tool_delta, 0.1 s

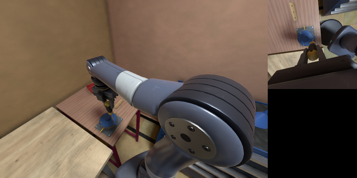R -132 383 329, 0 100 2, 93 0 -37, 31. Base. Camera 612, 0 64 77, 100 0 0

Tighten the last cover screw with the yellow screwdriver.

R500501504500499560491
